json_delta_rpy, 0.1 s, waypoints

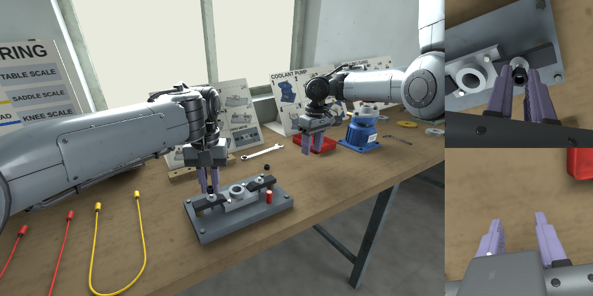R 251 -330 64, 1 0 -100, 1 -100 0, 40. L 194 65 96, 0 0 -100, 50 87 0, 18. Base. Camera -206 190 414, 82 -34 -46, -42 -91 -7

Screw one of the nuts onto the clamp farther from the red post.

{"right": {"position": {"x": 0.1, "y": -0.5, "z": 0.3}, "rotation": {"roll": 0.0, "pitch": 0.0, "yaw": 0.5}}, "left": {"position": {"x": 0.0, "y": 0.0, "z": -10.0}, "rotation": {"roll": 0.1, "pitch": -0.1, "yaw": 0.5}, "grip": 0.00}, "base": {"forward": 0.2, "left": 0.5, "turn_left": 0.0}}
